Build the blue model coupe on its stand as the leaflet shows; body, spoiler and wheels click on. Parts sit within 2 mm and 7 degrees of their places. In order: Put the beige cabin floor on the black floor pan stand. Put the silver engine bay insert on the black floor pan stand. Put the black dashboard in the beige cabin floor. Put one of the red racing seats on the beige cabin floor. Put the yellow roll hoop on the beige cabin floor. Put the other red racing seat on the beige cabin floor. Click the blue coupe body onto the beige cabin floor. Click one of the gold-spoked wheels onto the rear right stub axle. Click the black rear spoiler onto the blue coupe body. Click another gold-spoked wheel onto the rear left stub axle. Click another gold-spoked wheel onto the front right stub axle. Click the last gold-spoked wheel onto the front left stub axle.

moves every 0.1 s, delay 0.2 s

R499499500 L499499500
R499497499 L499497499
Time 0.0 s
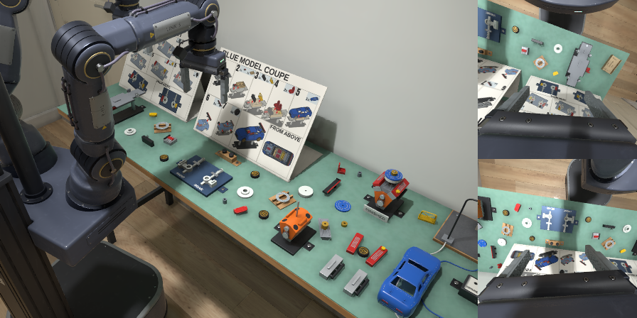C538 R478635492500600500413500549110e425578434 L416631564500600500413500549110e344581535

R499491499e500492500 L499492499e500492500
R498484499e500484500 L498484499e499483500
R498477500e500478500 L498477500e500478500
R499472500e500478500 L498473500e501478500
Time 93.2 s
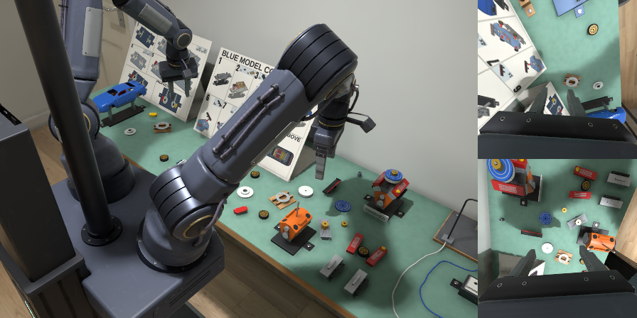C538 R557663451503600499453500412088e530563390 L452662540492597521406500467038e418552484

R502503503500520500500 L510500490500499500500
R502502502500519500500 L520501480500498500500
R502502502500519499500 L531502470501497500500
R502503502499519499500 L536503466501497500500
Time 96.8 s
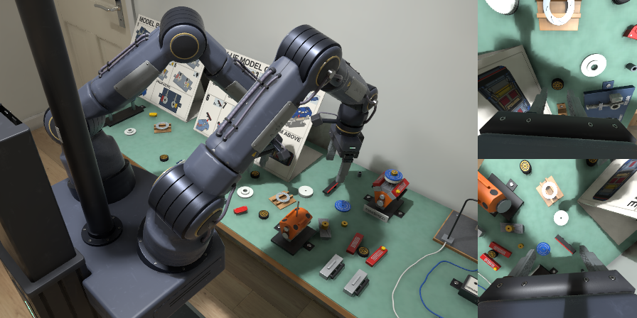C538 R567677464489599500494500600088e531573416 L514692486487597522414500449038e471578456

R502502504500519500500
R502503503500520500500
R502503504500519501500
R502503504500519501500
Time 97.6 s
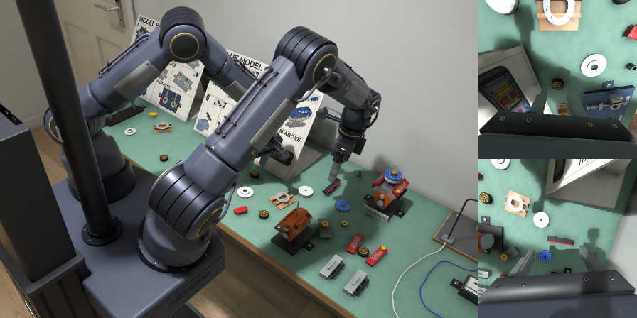C538 R570680468490599506549500587088e530575420 L514692486487597522414500449038e471578456

R498525503500509500500
R497522503
R497513501
R498504500500500500500
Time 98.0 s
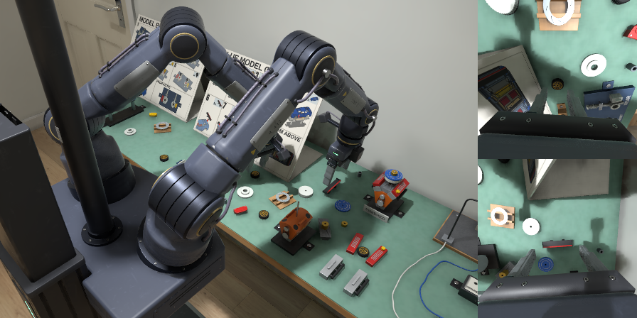C538 R570687470491599508566500575088e531578424 L514692486487597522414500449038e471578456

hold
hold
hold
R499507501 L498506501
R498515501 L497511503
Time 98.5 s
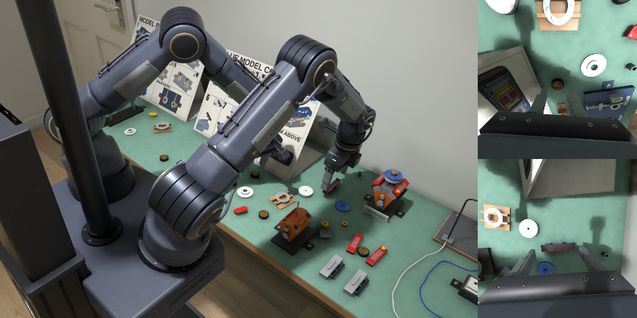C538 R570691470491599508567500575088e532580425 L514692486487597522414500449038e471578456

R497517501 L497512504
R497513501500501499500 L497509503
R498507500 L497505501
L498502500
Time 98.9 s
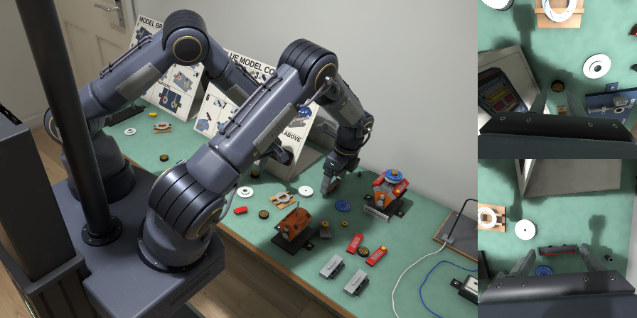C538 R570696470490599508567500575088e533583427 L513696487487597522414500449038e472580456

hold
R499499500500500500476 L499499500500500500477
hold
hold
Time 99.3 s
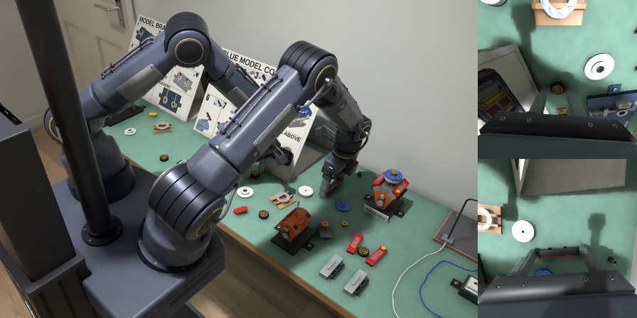C538 R569698470491599508567500574088e533584428 L513698487487597522414500449038e473581456

hold
hold
hold
hold
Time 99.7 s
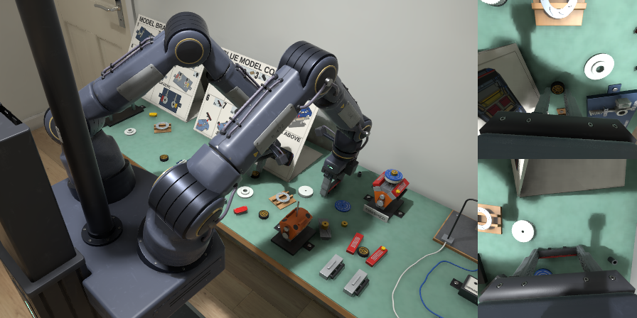C538 R569698470491599508567500574075e533584428 L513698487487597522414500449026e473581456

hold
R500485499 L501486497
R501471498500499500500 L502471494499500499500
R497461498500493500500 L500460495495499496500e478473512
R493461499500487500500 L496458498490498494500e470469525
R490462501500483500500 L493459503486497492500
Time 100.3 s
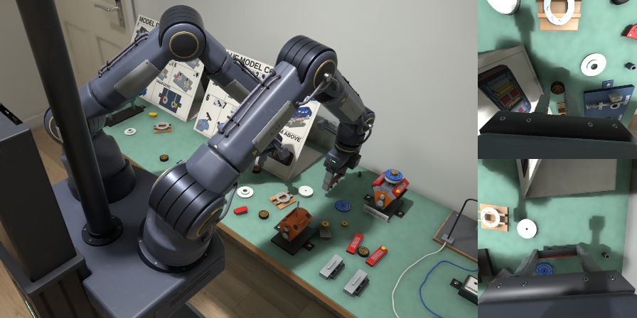C538 R570690470491599508566500575075e532581426 L514690485488597521414500449026e470577456

R488465500500482500500 L491461504485496490500
R486468500500481500500e494486488 L487466507484496489500
R483472501499481500500e494488489 L483472510484497489500
R481477501499481500500e493489492 L479479515484497489500
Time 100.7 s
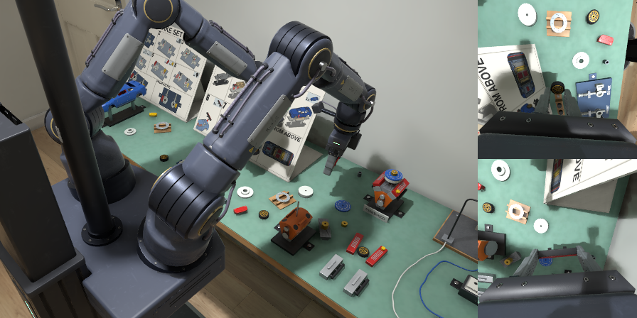C538 R566675470490599506546499589075e528572420 L511673486500600501417501445026e456564467

R477481502500481500500 L476485517485497489500
R472485503500481500500 L472490520485497489500
R469489502500481500500 L470493521485497489500
R467492503500481500500 L469494523485497488500
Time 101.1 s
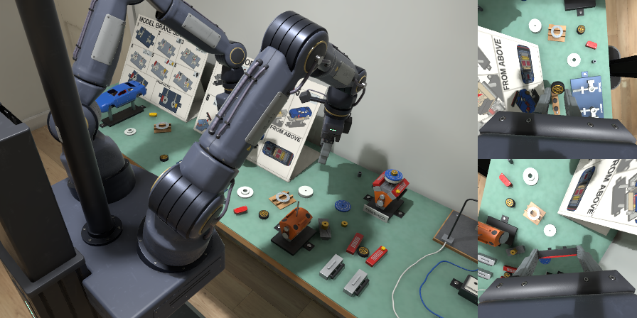C538 R558666471489599503519499598075e525567416 L502665493516597480419501441026e438558483

R466493503500481500500 L469495524485497488500
R465494503499481500500 L469495523485497488500
R465494502500482500500 L470494523485497488500
R467494502500482500500 L471494522486497489500
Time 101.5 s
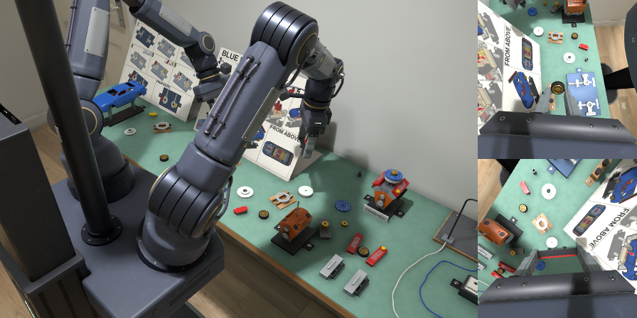C538 R544663472489599499491500600075e520563414 L490663503533586461422501437026e421559497

R470495502500483501500 L473494520487497490500
R477496502500487501500 L479496516490498492500
R483497501500491500500 L484497511493499494500
R491498499 L492498505496499497500
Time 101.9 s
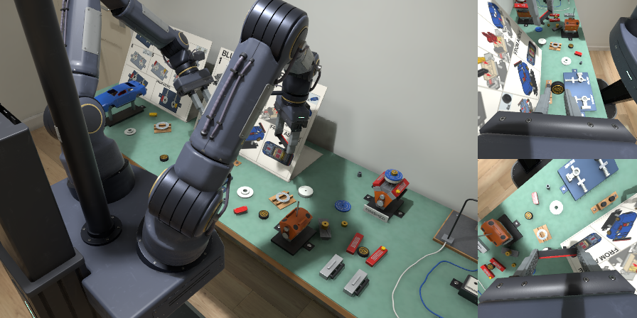C538 R532661473489599497469500595075e516560413 L479661511547572448425501434026e409563505

hold
hold
R500500499
hold
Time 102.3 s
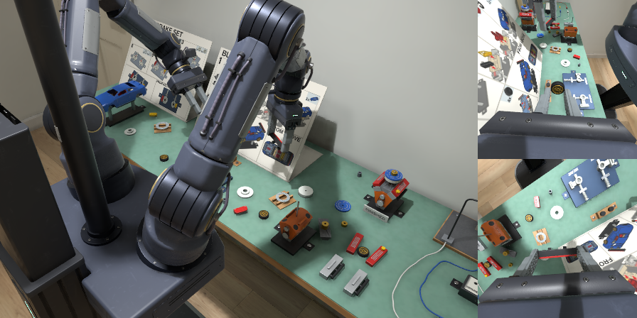C538 R528660474489599496461500592075e514559413 L475660514551565444426500432026e406565508

R500499499500499500500
R500499499
R500500499500500500500
hold
hold
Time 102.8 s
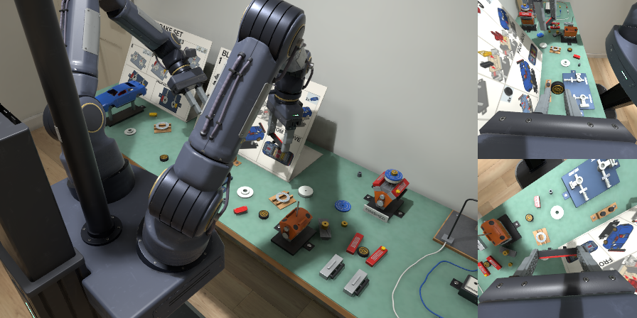C538 R528660474489599495461500592075e514559413 L475660514551565444426500432026e406565508

R499499499
hold
B500502500
L500500498 B500508500
B500516500
B500525500
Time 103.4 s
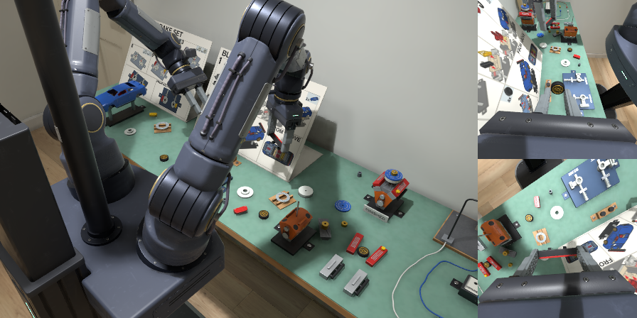C538 R527660474489599495461500592075e514559414 L475660514551565444426500432026e406565508

B500534500
B500542501
B500549501
B500556501
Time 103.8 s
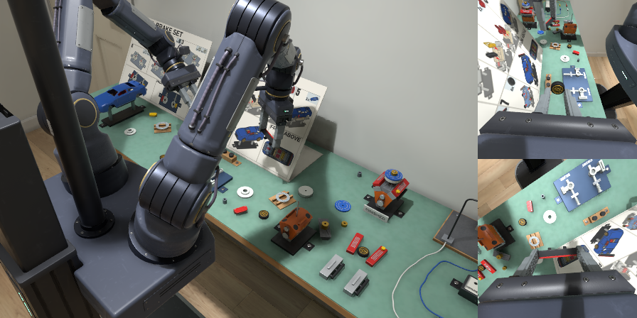C538 R520660480489599496461500592075e507559420 L468660520551565444426500432026e399565515

R499499500 B500561500
B500564500
B500570501
B500571501
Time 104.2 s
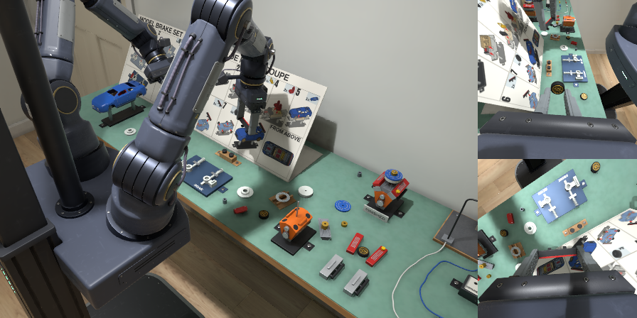C538 R503660496489599495461500592075e491559436 L451660536551565444426500432026e382565530

B500573501
L499499500 B500573501
B500571501
B500569500
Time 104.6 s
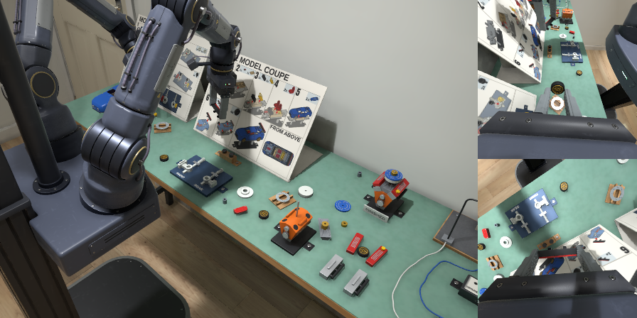C538 R482660517489599495461500592075e468559456 L429660557551565444427500432026e360565550

B500567500
B500561501
B500556501
B500550500
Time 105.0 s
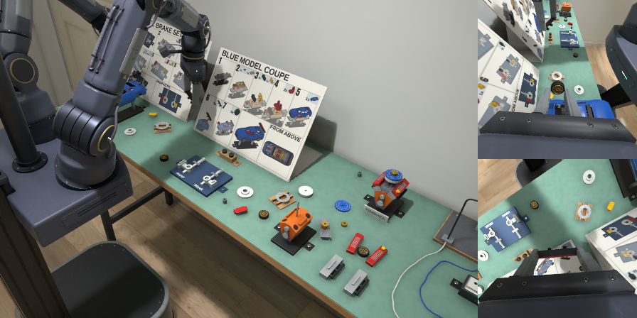C538 R460660537489599495461500592075e447559476 L407660577552565444427500432026e338565570

B500544500
B500537501
B500528501
B500519500
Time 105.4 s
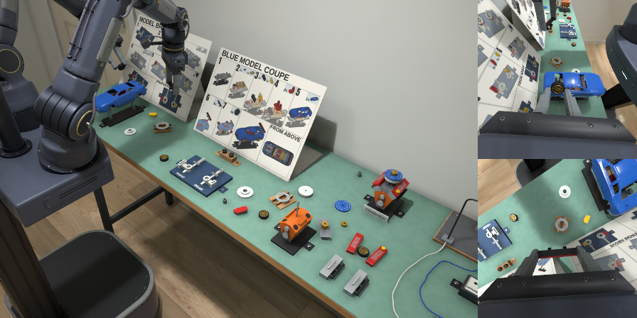C538 R444660552489599495460500592075e431559491 L391660592552565445427500432026e322565585

B500510500
hold
hold
hold
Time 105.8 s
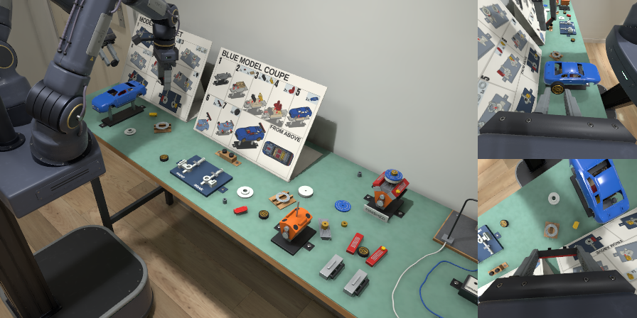C538 R437660558490599495460500592075e424559497 L384660598552565445427500432026e316565591

hold
R488499509500496500500 L498499501497499497500
R477498519500491500500 L496497502494499494500
R467497528500487500500 L494497504492498491500
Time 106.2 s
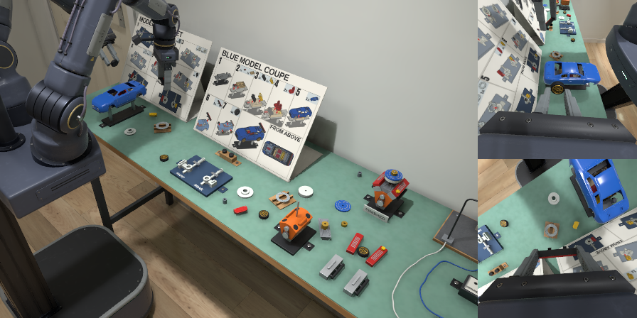C538 R437660558489599495460500592075e424559497 L384660598552565445427500432026e316565591

R460497534500485500500 L493496504490497489500
R458497536500484500500 L493496504489497489500
R458499535501484500500 L492496505489497489500
R462505532501485500500 L493496505489497489500
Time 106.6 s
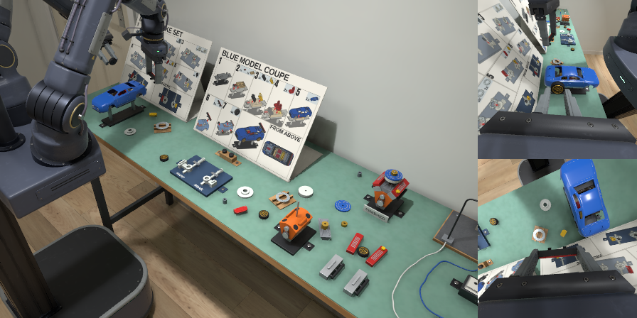C538 R424659569490599493445500584075e420561506 L382659599560552440429501430026e313570595

R466512528500486500500 L494496504490497490500
R480518517500492500500 L495497503492498492500
R492519506501497501500 L497497501495499495500
R499513500
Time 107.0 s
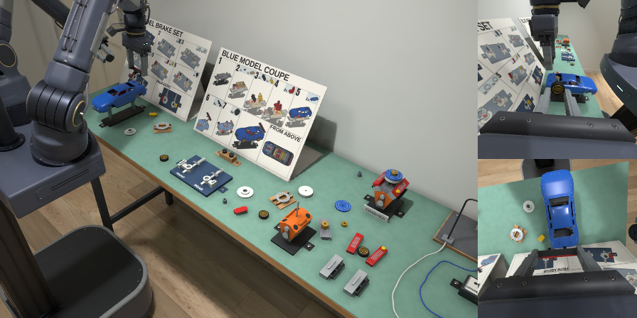C538 R408662583492599491428501570075e414567518 L379658602570532436432500426026e309577601

R500504498 L500499499500500499500
hold
hold
L500499498
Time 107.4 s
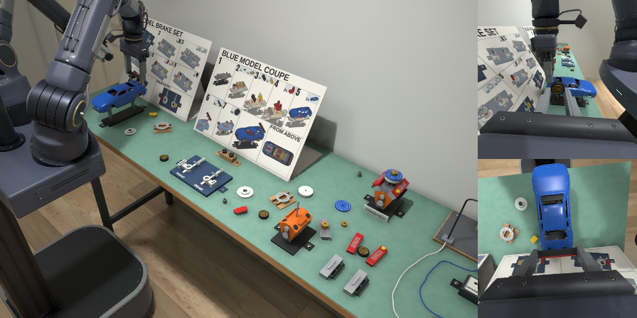C538 R406667585492599491426500568075e414570522 L378657603572526435433500426026e308579603

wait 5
R501500498
hold
hold
hold
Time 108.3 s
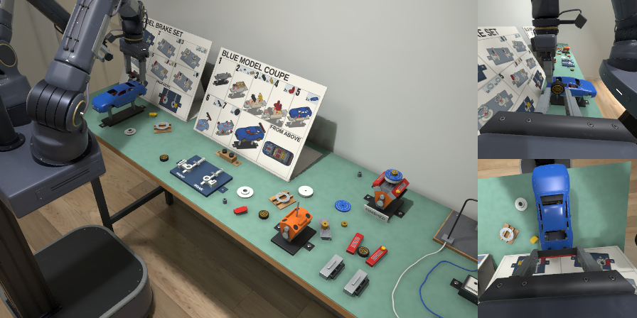C538 R406667585492599491426500568075e414570522 L378657603572526435433500426026e308579603

hold
R500501498
R500503498
R500505498
R500505498
R500505498
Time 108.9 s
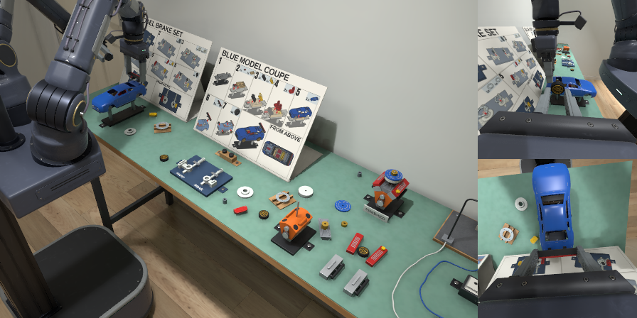C538 R406668585492599491426500568075e414570522 L378657603572526435433500426026e308579603

R501505499
R501506499
R500506498
R500507498500500499500
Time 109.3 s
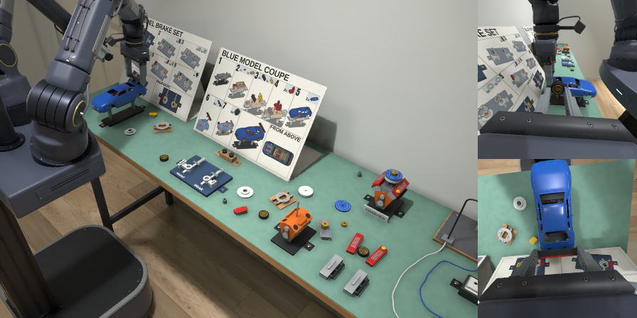C538 R406670585492599492426500568075e414571522 L378657603572526435433500426026e308579603

hold
hold
R501503498
R501501498
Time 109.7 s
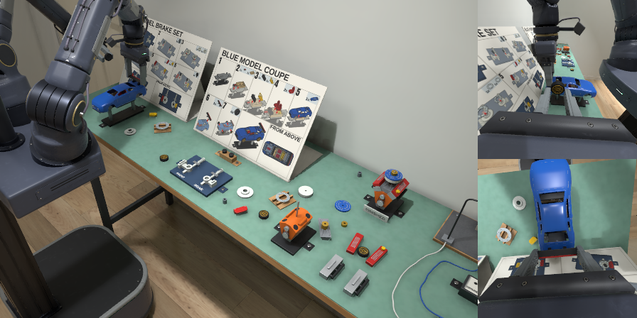C538 R406671585492599492426500568075e414571523 L378657603572526435433500426026e308579603

R501498498
R501497498
hold
hold
hold
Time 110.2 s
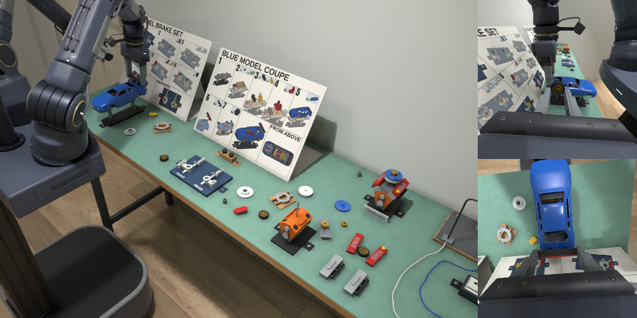C538 R406671585492599492426500568075e414571523 L378657603572526435433500426026e308579603

hold
hold
R500499498500500500500
hold
hold
hold
R500499499
hold
hold
hold
R500499498500500500510
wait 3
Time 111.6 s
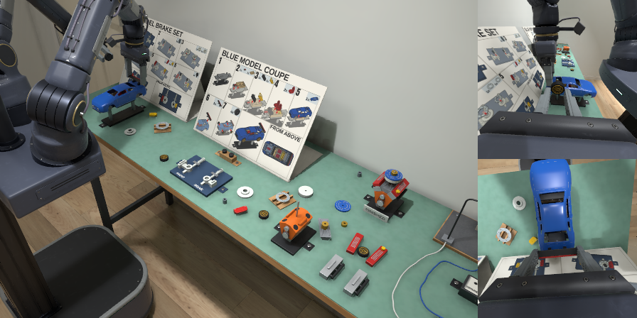C538 R406671585492599492426499568075e414571523 L378657603572526435433500426026e308579603

R500497499500500500460 L500501498
R501484499500500499460 L503513496
R503470496500502499460 L506527493
R512469485501508498460 L509539490
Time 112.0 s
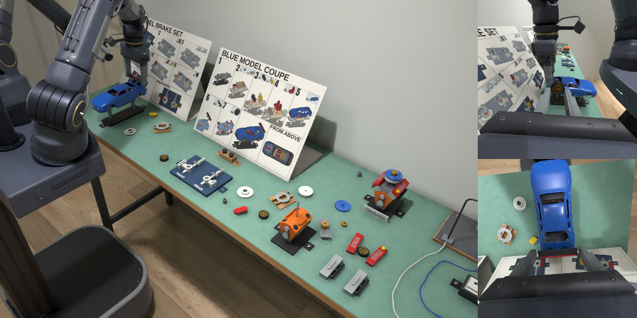C538 R406670585492599491426500568085e414571523 L378658602572526435433501426026e308579603

R522477472501514497469 L511546488
R531487462501517496500 L516544484
R535495458502518496500 L520536481
R537499455501518496500 L520521481
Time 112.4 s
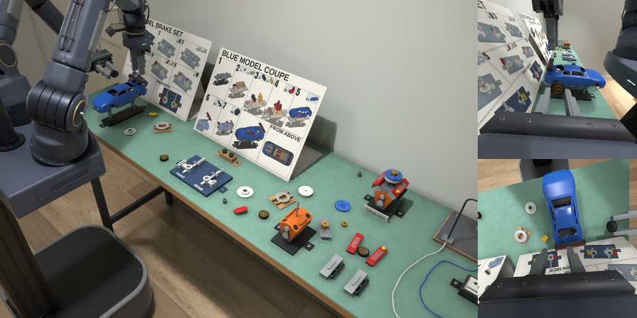C538 R413659577494600494436501577035e414564514 L382675598572525435433500426026e311590610

R536499456501517496500 L516508484
R536499456501518496500 L509501490
R536500456501518496500
R537500456501518495500 L500499499
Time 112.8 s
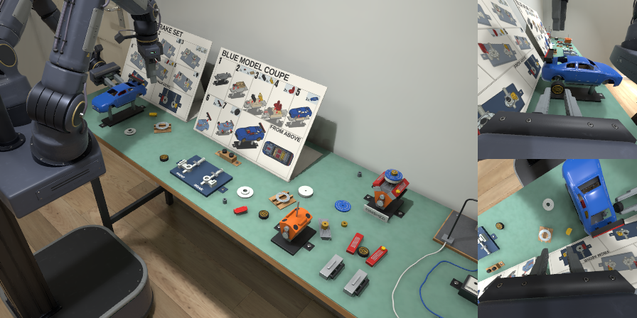C538 R428658559499600497459502591035e417556499 L390683592572526435433500426026e317598613

R537499455501517495500
R536499456501517496500
R536499456501517496500
R536499456501518495500
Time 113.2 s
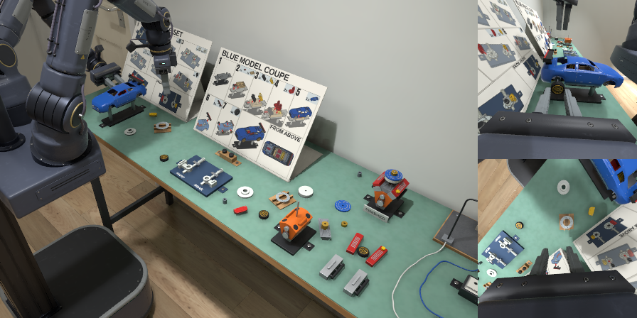C538 R444658541505600498484502599035e418552486 L390683591572526435433500426026e317598613

R536500456501518495500
R534502457500518496500
R532504460500517496500
R523507472500513496500
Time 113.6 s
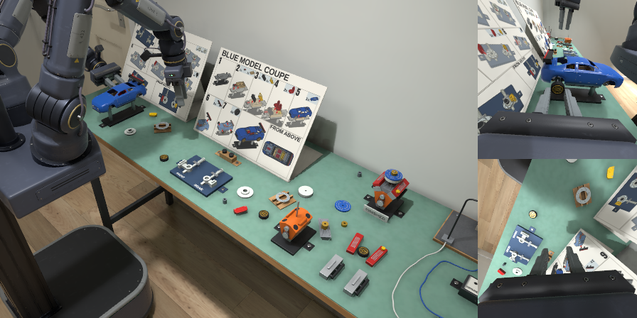C538 R457658525510600498507501600035e418550475 L390683591572526435433500426026e317598613

R514509482500509497500
R506506492500505498500
hold
R499500499500500500500
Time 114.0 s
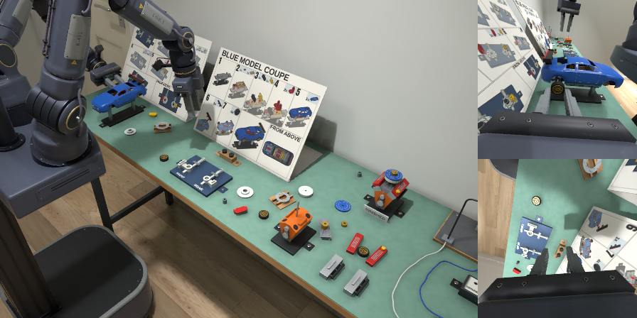C538 R468662512514599496527500596035e419550472 L390683591572526435433500426026e317598613

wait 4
L500500499
R500499499 L502500497
L504499496
L504499495
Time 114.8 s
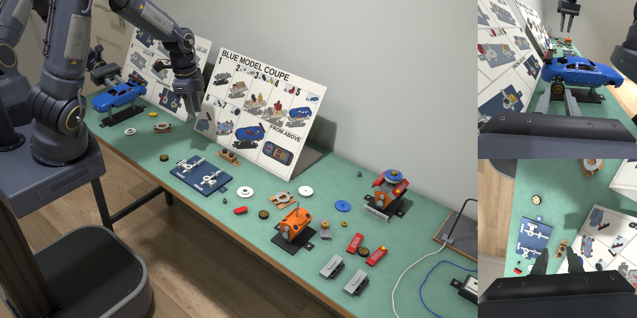C538 R468662512514599496528500596035e419551473 L390683591572526435433500426026e317598613

L504499495
L504499495
L504499496
L503500496
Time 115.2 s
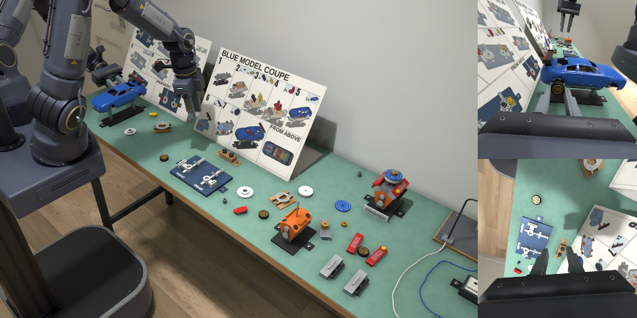C538 R468662512514599496528500596035e419551473 L392683590572526435433500426026e318598613

L504500495
L504499495
L503499496
hold
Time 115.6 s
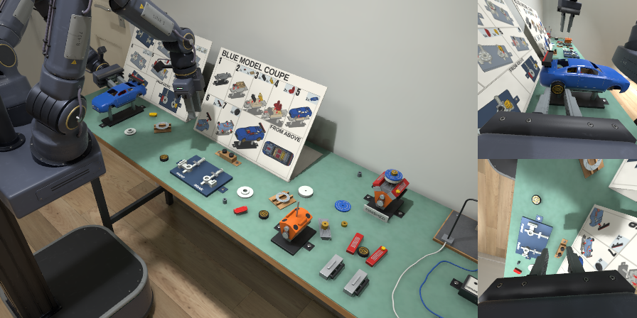C538 R468662512514599496528500596035e419551473 L394684588572526435433500426026e319598613

hold
hold
L500499498499500500510
L500499498499500500507
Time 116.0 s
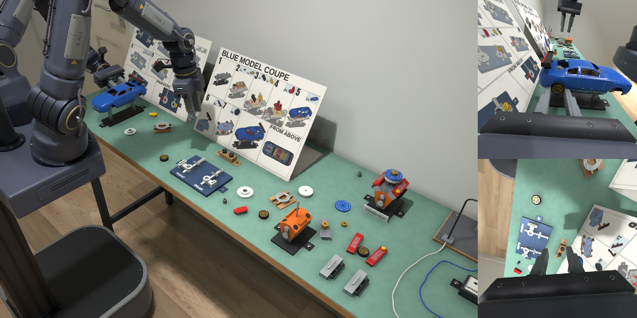C538 R468662512514599496528500596035e419551473 L395684587572526435433500426026e319598613

hold
hold
hold
hold
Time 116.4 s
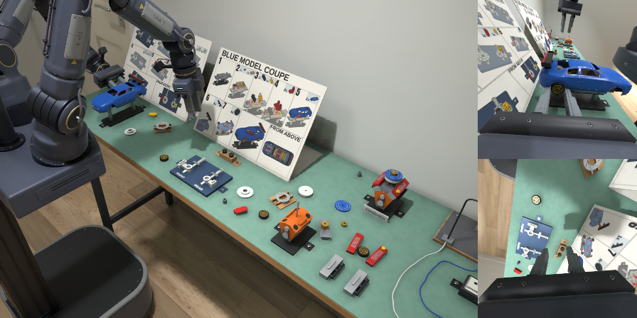C538 R468662512514599496528500596035e419551473 L394684587572526435433499426032e319598613

L501499501
L499499503
L496499503
L496499503
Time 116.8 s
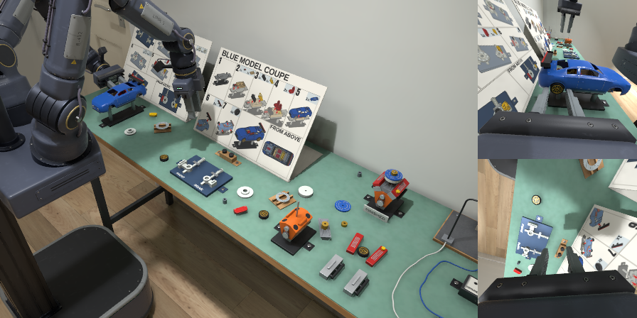C538 R468662512514599496528500596035e420551473 L395683587572526435433500426033e319598613

L497499501
hold
hold
L500500499501500500473
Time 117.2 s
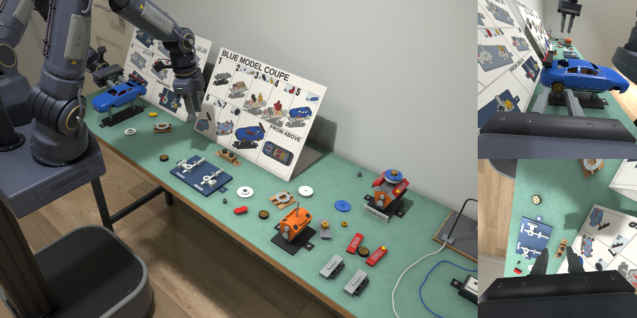C538 R468662512514599496528500596035e419551473 L394683589572525435433500426033e319598613

hold
hold
hold
hold
hold
